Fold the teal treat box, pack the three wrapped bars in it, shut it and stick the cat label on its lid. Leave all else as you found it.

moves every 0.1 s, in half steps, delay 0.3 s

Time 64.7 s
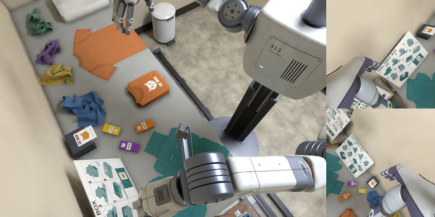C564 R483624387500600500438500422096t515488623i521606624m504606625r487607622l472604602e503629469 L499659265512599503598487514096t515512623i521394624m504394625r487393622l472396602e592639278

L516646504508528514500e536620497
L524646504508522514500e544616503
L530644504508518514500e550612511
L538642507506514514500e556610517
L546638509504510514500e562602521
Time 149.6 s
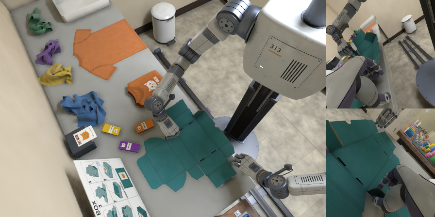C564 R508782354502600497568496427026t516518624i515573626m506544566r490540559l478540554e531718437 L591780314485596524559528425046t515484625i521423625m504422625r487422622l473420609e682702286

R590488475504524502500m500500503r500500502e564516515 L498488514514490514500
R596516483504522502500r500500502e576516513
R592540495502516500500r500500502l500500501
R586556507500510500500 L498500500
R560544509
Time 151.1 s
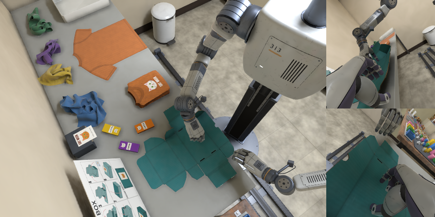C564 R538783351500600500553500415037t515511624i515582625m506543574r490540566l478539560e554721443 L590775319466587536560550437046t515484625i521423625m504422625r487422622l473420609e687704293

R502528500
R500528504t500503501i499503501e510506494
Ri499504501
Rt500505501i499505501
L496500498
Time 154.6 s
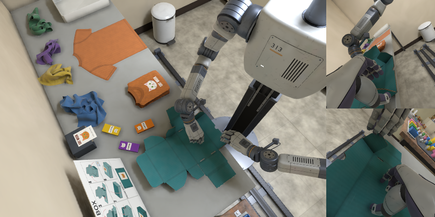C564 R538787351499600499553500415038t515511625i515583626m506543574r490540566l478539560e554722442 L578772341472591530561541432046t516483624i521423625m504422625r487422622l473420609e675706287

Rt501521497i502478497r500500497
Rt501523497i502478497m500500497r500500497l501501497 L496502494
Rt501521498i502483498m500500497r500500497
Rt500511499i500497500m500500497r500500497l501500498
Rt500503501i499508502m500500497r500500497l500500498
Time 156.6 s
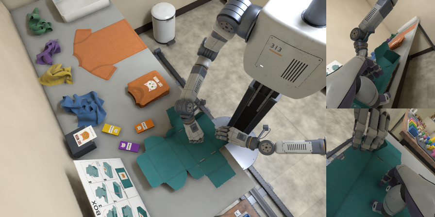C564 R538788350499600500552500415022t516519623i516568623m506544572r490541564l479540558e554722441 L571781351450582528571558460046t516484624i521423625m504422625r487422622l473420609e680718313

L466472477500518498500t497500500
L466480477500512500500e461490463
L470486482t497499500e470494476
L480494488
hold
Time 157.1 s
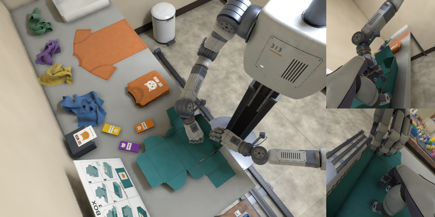C564 R538788350499600500552500415022t516519623i516568623m506544573r490541564l479540558e554722441 L563773346455582536564557449047t516485624i521423625m504422625r487422622l473420609e670716299

L496498496t496497500
Lt496496500
Lt496496499
Lt496496499
L494500496t495496499
L490500494t495496499
L496504498500498500500t495496499
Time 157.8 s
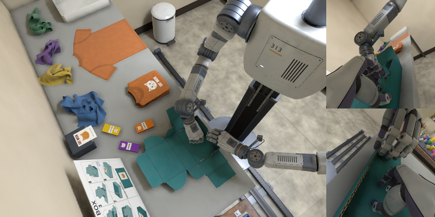C564 R538788350499600499552500415022t516519623i516568623m506544573r490541564l479540558e554722441 L560772345456582537563557448047t516485625i521423625m504422625r487422622l473420609e668715298

L526516516500490500500t496495499
L556516525500486496500t496505500i500491500m500492500r500492500l500492500
L562486499502492488500t498521500i500479500m500480500r500481500l500485497
L545456461504498478500t499533498i500473499m500474500r500477500l500482494e521438412
L517456432508496470500t501530495m500480499r500483500l499486494e490428394
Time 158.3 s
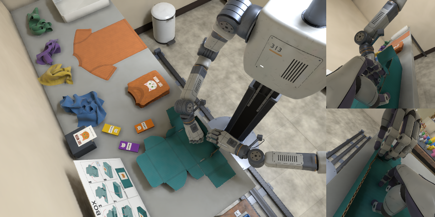C564 R538788350499600500552500415022t516519623i517568623m506544573r490541564l479540558e554722441 L564774347454582535566557451044t513482624i521423625m504422625r487422622l473419610e674716301

L495472424514490468500t502515496m500490499e473438412
L481488428516484468500t503501500r500495500l499496498e467454437
L475498432514480470500t502495502l500498499e465464451
L473502432514480470500t502496502
L473504432514478470500
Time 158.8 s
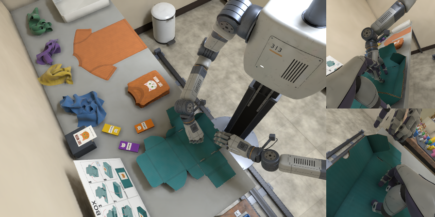C564 R538788350499600500552500415023t516519623i517568624m506544573r490541564l479540558e554722441 L571766334471588538580544460096t513517621i521394624m504394625r487396622l472397603e673700280

L471504432514478470500
L473506434514478470500
L473506432514478470500e462470473
L473506434514478472500e460472475
L469504436514476474500e462478481
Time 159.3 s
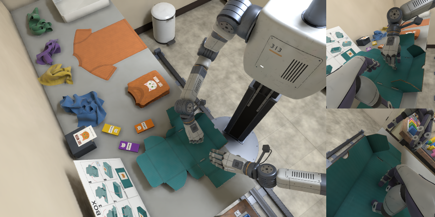C564 R538788350499600499552500415022t516519623i516569624m506544573r490541564l479540558e554722441 L566766317487588546596524483096t515513623i521394624m504394625r487393622l472396602e663692271

L469506444516476474500
L467506451518476476500
L465508459518474480500
L463510465520472482500
L462510471520470484500
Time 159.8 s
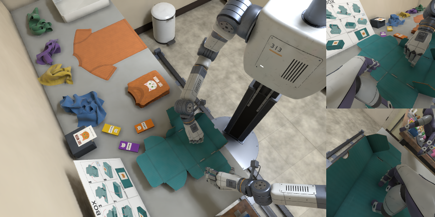C564 R538788350499600499552500415022t516519623i516569624m506544573r490541564l479540558e554722441 L559767301497582557600500506096t515513623i521394624m504394625r487393622l472396602e653688267

L462508477520470486500
L460508481520470488500
L460510483522470490500
L460512485522470490500e470506508
L460512487520470490500e470502506
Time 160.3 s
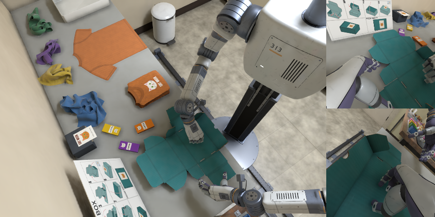C564 R538788350499600499552500415022t516519623i516569624m506544573r490541564l479540558e554722441 L549769294491570571594482530096t515513623i521394624m504394625r487393622l472396602e646690268

L460510485520470490500
L460510487522470490500
L464508487518472490500
L478506494510484494500
hold
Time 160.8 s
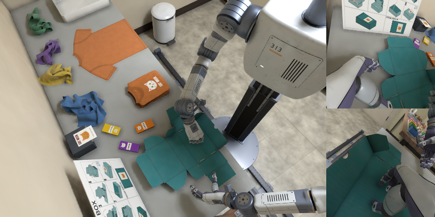C564 R538788350499600499552500415022t516519623i516569624m506544573r490541564l479540558e554722441 L539770291476556579580466549096t515513623i521394624m504394625r487393622l472396602e638692271

hold
hold
hold
Li499500500m500510501r500503500
Li497500500m500535493r500528499l501512505
Li496500500m501555471r501555482l504543504
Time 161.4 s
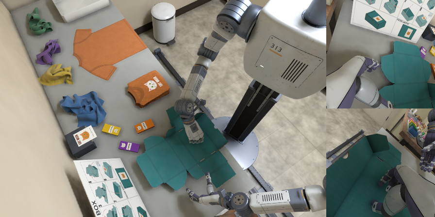C564 R538788350499600499552500415022t516519623i516569624m506544573r490541564l479540558e554722441 L535771290470552580574460554096t515513623i521394624m504394625r487393622l472396602e636692271

Li496500500m502548457r502557456l507562480
Lm500523462r502535451l506548455
Lm500507482r501510466l502519459
Li499500500m501502493l500501480
Lm501501495l500499493
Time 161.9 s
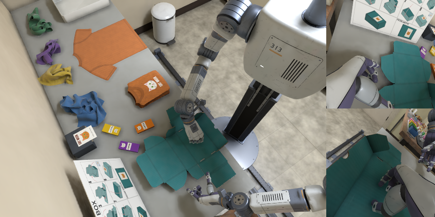C564 R538788350499600499552500415022t516519623i516569624m506544573r490541564l479540558e554722441 L535771290470552580574460554073t515513623i517395624m505453590r489456590l478454595e636692271

L494510498r501500498l501500496
L486532496l501499497
L478552498l501500499
L474550508502502500500
L472534518
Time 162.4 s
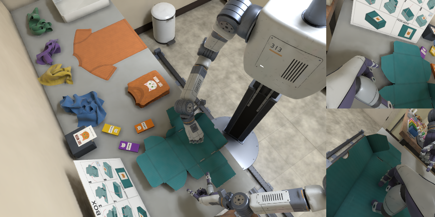C564 R538788350499600499552500415022t516519623i516569624m506544573r490541564l479540558e554722441 L534772290470552580574460554072t515513623i515394624m506456575r490460567l479461561e635694273

L474510528502504502500
L479488534506510504500
L489468536510516506500
L499454536512522508500
L518448532512528512500e516490484
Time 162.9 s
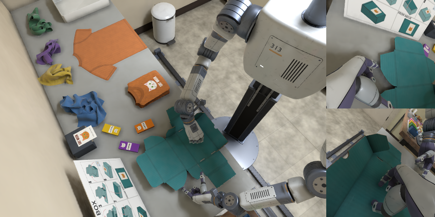C564 R538788350499600499552500415022t516519623i516569624m506544573r490541564l479540558e554722441 L528780294471550582576460551072t515513623i515394624m506456574r490460566l479461560e627701281

L534450533510532516500e528492482
L548460531504532518500
L556474533500530520500
L555494537492526522500
L551514539488522522500
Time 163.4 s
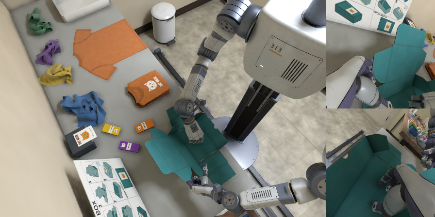C564 R538788350499600499552500415022t516519623i516569624m506544573r490541564l479540558e554722441 L534767304487540591590466528072t515513623i515394624m506456574r490460566l479461560e633699277

L541528535488516520500
L534538531490512516500
L528544528490508514500e520522520
L522540524492504510500e514518518
L512524512496502506500i500503501
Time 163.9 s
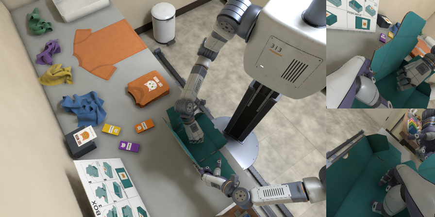C564 R538788350499600499552500415022t516519623i516569624m506544573r490541564l479540558e554722441 L548768314497547588598486511073t515513623i515393623m506456574r490460566l479461560e644704280

L498508500502500498500
L478498486510494486500i499505502
L460494475514490478500i499505502
L454494467516484474500i499506502
L454496467514480476500
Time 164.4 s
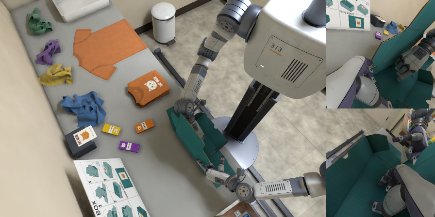C564 R538788350499600499552500415022t516519623i516569624m506544573r490541564l479540558e554722441 L551774317496550587599491510073t515513623i516392623m506457574r490460566l479461560e645706283

L458500467510478478500
L465504463506478480500
L481508444504478484500i501499500e486484486
L497510428502480486500
L513512416500484490500i501498499
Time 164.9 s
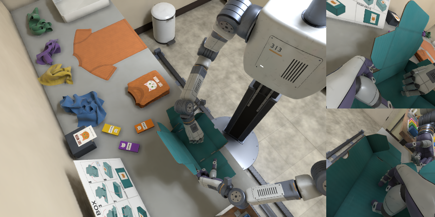C564 R538788350499600499552500415022t516519623i516569624m506544573r490541564l479540558e554722441 L541773309490540591592469523071t515513623i515397625m506457574r490460566l479461560e636704281

L519512422498488492500i500498499
L513508454
hold
L496502498
hold
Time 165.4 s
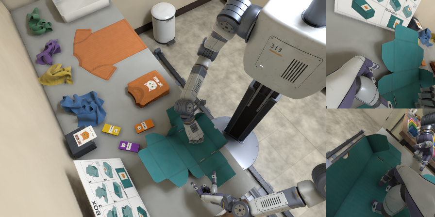C564 R538788350499600499552500415022t516519623i516569624m506544573r490541564l479540558e554722441 L542775291481541589584460537070t515513623i516398625m506457574r490460566l479461560e636701278

hold
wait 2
L496502500
hold
L496504500
hold
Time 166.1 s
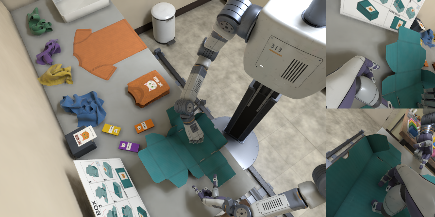C564 R538788350499600499552500415022t516519623i516569624m506544573r490541564l479540558e554722441 L542775290481541589584460537070t515513623i515398625m506457574r490460566l479461560e636701278

hold
L498502498
Lt500501500i500493498m500500502
Lt500508497i502486494m499493517r500502506l500500502
Lt499515491i504479488m497466537r497486533l500500518
Lt500519487i505479487m497436535r496447547l496473542
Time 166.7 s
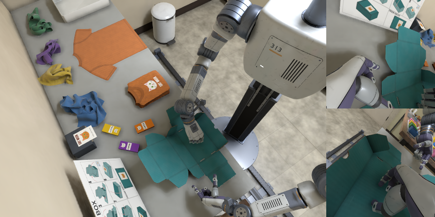C564 R538788350499600499552500415022t516519623i516569624m506544573r490541564l479540558e554722441 L542775291481541589584460536071t515513623i515397625m506457575r490460566l479461560e636701278

Lt500516487i504485489m499426515r496419532l489433534
Lt503509492i502492492m501451498r500425502l491421505
Lt501504496m501478494l495446485
Lt499501498m500490495r501485492l500478485
L498502500i500499499l500492492
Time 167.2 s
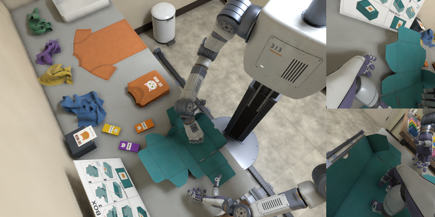C564 R538788350499600499552500415022t516519623i516569624m506544573r490541564l479540558e554722441 L542775291481541589584460536096t516535608i521372610m504379613r486385613l470400602e636701278

L496502516500504498500l500495494
L493504540500508496500
L485500552500508498500
L477498548500506500500
L481490538504512506500
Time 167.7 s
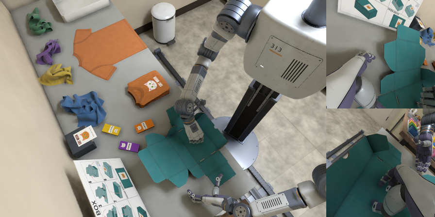C564 R538788350499600499552500415022t516519623i516569624m506544573r490541564l479540558e554722441 L542775295484541590584459534096t515536606i521370607m504369608r487370605l469375584e635701278

L492476528508524512500
L506468526510530516500e482498502
L518466522508532518500
L528472520506532518500i501500500
L534478523502532520500i502500500
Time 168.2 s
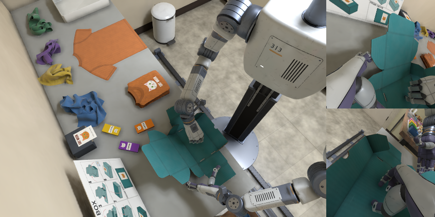C564 R538788350499600499552500415022t516519623i516569624m506544573r490541564l479540558e554722441 L540770305495537593592465519096t515536606i520370607m504369608r487370605l469375583e632701280

L542492527496530524500
L546506531494526524500
L540528531492520522500
L530550524492512518500i500501501
L516564516496506510500
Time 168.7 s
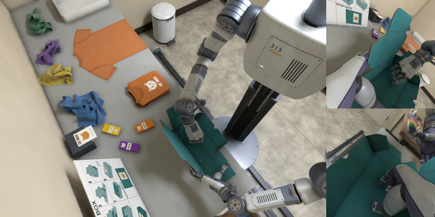C564 R538788350499600499552500415022t516519623i516569624m506544573r490541564l479540558e554722441 L551766312513539591598484493096t515536606i522370607m504369608r487370605l469375583e636703280

L506568510498502504500
L502554512496494506500i499503502e492520526
L502532516494480512500e538518513
L504520518494472514500i498504503
L504516520494470516500
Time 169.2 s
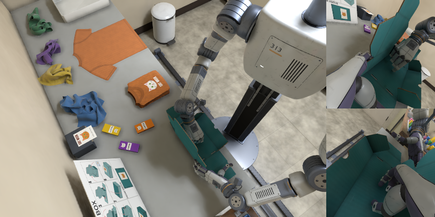C564 R538788350499600499552500415022t516519623i516569624m506544573r490541564l479540558e554722441 L556780317512545589599495489096t515536606i522368605m504369608r487370605l469375583e634709288

L502514522494468514500i498505503
L500514522496468512500
L498516522496466512500
L496516522496466512500i499503502
L498512516498476506500i499502502
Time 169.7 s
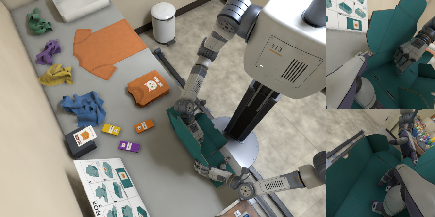C564 R538788350499600499552500415022t516519623i516569624m506544573r490541564l479540558e554722441 L555784323481549585598509516096t515536606i521371607m504369608r487370605l469375583e651716295

hold
L500508500502498498500
hold
hold
L498508508502490502500
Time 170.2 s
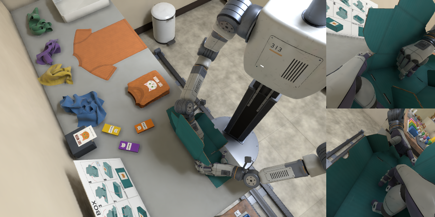C564 R538788350499600499552500415022t516519623i516569624m506544573r490541564l479540558e554722441 L554785325464550579593516532096t515536606i521370607m504369608r487370605l469375583e658720303

L494512516502478508500e521526568
L496512518502476506500e521526576
L498510516504480502500e515516552
L496508512504484500500i498504503e509510534
L496508510504488500500e508508532
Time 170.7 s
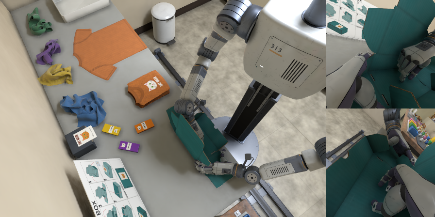C564 R538788350499600499552500415022t516519623i516569624m506544573r490541564l479540558e554722441 L553786327453548574588521543096t515536606i521369606m504369608r487370605l469375583e661724313

L496502508506490494500
L496492510510494490500i499505504
L494484510512494488500t504500501
L492482508510494486500t507500501
L492482508510496486500t510500501i501504503
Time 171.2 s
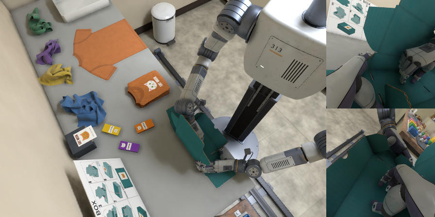C564 R538788350499600500552500415023t516518623i517568623m506544573r490541564l479540558e554722441 L552786328447547571584517551096t510536605i520370607m504369608r487370605l469375583e664724317

L490482506510496488500t511498503i502504503m500503502r500502502l501502503
L490484508508496490500t508491509i502501501m500512510r500512510l503510511
L490486508506496494500t508488510i502500500m500512510
L490490508506496496500m500505504r500506504l501505505
L490492508t510491508i501505503m501501499
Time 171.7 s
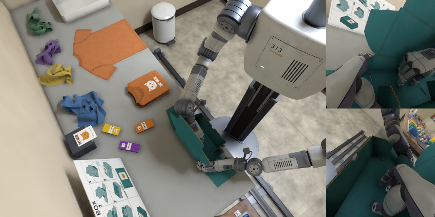C564 R538788350499600500552500415024t516517623i517569624m506544573r490541564l479540558e554722441 L552783329450548573584505554096t506535607i520373609m504374612r487373608l470378587e666721309

L488492510504496496500t510487508i500510506m501504500r500501500
L488492508504496496500t510491505i500507504m501505500
L488492508504496496500t511496502i500502501m500503500
L488492510t511502499i500498499m500501500
L490492506504496498500t512502500
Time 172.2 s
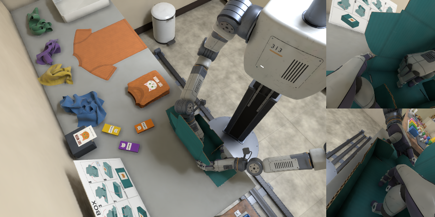C564 R538788350499600500552500415024t516517623i517569624m506544573r490541564l479540558e554722441 L552782328451548573584502555096t504529611i521377612m504378615r487380613l472385594e666720306

L492494504t512500501r500499500
L494494502
Lt510498503i501499500r501500500l500497498
Lt509497504i500503502m501501501r500502501l500499499
Lt509497503m501501500
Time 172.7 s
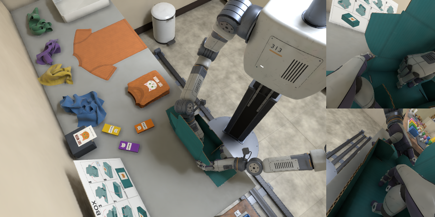C564 R538788350499600500552500415024t516517623i517569624m506544573r490541564l479540558e554722441 L552781328451547573584501555096t505532608i520375610m503377614r487379613l472385594e666720305

Lr500501500
L492496506502494498500i500502501
L490498508
L488498512504494498500
L486498514504494498500
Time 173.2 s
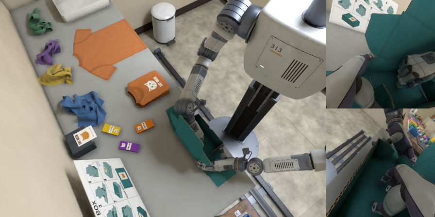C564 R538788350499600500552500415024t516517623i517569624m506544573r490541564l479540558e554722441 L552781328451547573583501556096t506532609i520375611m504377614r487380613l472384593e667720305

L486498518504492498500i500501501m499501501r500499500
L484498520t510496504
L486498516502492498500t510496504
Lr500501500
Lr500501501
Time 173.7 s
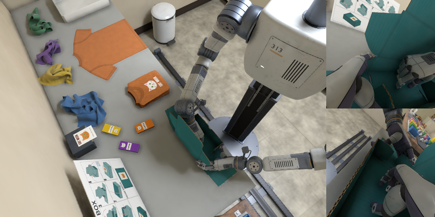C564 R538788350499600500552500415028t515513623i516569624m506544573r490541564l479540558e554722441 L552782330449547572582500557096t505533608i521375611m503377614r487379613l472384593e667720307

L486498512504496498500
hold
hold
L490496508502496500500
L492498504500498502500t511495504i500501501r500501500
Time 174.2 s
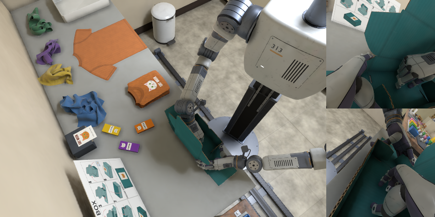C564 R538788350499600500552500415028t515513623i517569624m506544573r490541564l479540558e554722441 L552782330449548572582499558096t505534608i521375611m503377614r487380614l472384593e666720306

L494498502500500502500
L496498498500500502500t509495504
L498498494500500502500t507496504i500502501
L498498494500500502500t504497503
L496498494t502498501m501501500
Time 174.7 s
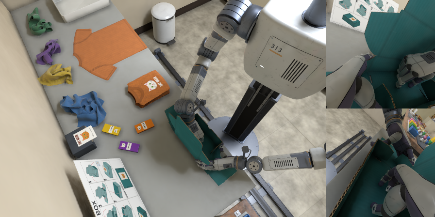C564 R538788350499600500552500415028t515514623i517569624m506544573r490541564l479540558e554722441 L552782329450548572583502556096t509532609i521374611m503377614r487380614l472384593e667720307

L496498496502500500500t500496502i501503502m501503501
Lt499496502
Li502503502
hold
L494500502500498498500m501501501
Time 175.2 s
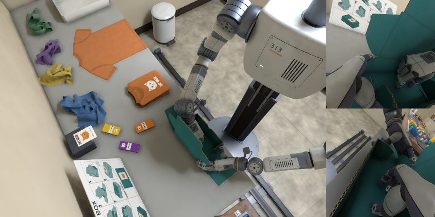C564 R538788350499600500552500415028t515514623i516570624m506544573r490541564l479540558e554722441 L552781329450547573584503555096t510531611i520376612m504378615r487381614l472384593e667720307

L492500506500496498500
L492500508502496498500
L490500510502496496500
L488498512504496496500
L488498512504496494500
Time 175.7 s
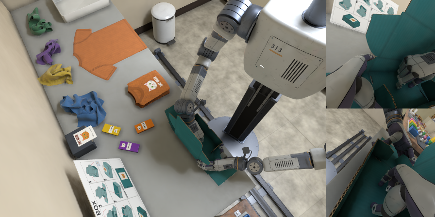C564 R538788350499600500552500415028t515513623i516569624m506544573r490541564l479540558e554722441 L552781329450547573583501556096t507531610i521376612m504378615r487381614l472384593e667720307

L488496512504494494500
L488494512506494494500t508495504i501501500
L490494514506494492500t511495505
L488492514506494492500t514495505i500501501
L488492514508494492500t517496505i499501501m499502501
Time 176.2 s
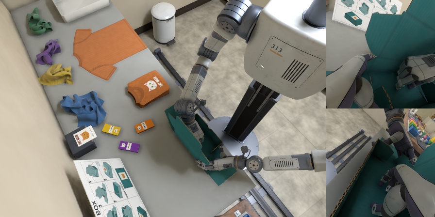C564 R538788350499600500552500415028t515513623i517569624m506544573r490541564l479540558e554722441 L552780329450547573581496559096t501532609i522377612m505378615r487381614l472384593e666719303

L488492514508494492500t519497504
L488494514t520497504m498502501
Lt517496504r500501501
Lt515496504i499501501
hold
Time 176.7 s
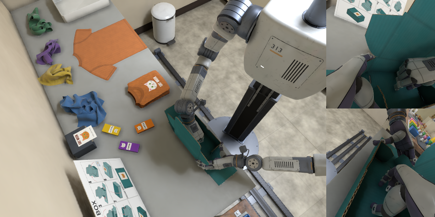C564 R538788350499600500552500415028t515513623i517569624m506544573r490541564l479540558e554722441 L551779330451548573579490560096t504532610i521376612m504378615r487380613l472384593e665716297

Lr500503501
hold
hold
hold
L492500512502498500500
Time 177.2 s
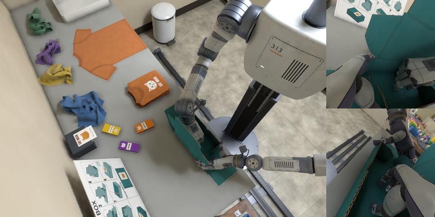C564 R538788350499600500552500415028t515513623i517569624m506544573r490541564l479540558e554722441 L551779330451547573579490560096t505531611i520376612m503378615r487381614l472384593e665716297

L494502510500500502500
L496504508498502504500
L500504508498502504500t509497502m500502500r501502501
L500504506498502504500t506497501
L500506504498502504500t502498501i501501500r502502501
